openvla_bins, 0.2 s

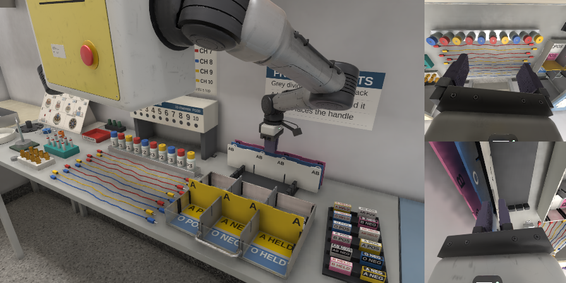R 224 24 1068, 1 91 42, -57 35 -75, 16. L -254 -197 1161, 9 90 42, 75 21 -62, 94. Base. Camera 609, -1 -91 -41

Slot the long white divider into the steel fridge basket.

129 146 135 128 128 128 42 128 128 128 128 128 128 255 128 128 128
